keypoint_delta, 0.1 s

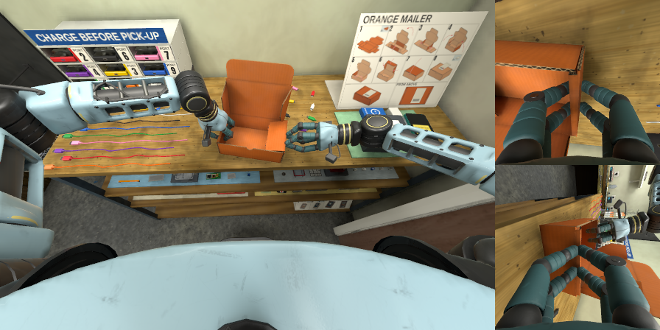R 136 428 326, -92 36 15, -35 -93 6, 0, tips 18 -5 131, 19 7 131, -19 5 130, -19 -7 130. L -86 461 380, 17 95 26, -98 13 17, 3, tips 19 10 130, 19 -9 129, -19 -11 130, -19 9 130. Base. Camera 1352, 0 88 48, 100 0 0

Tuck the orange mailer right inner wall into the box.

R495502499501503502501504503t500507497i500488495m500492496r500509496 L500504500506499499497500501t500481490i499525485m500530480r500471480 B500500500
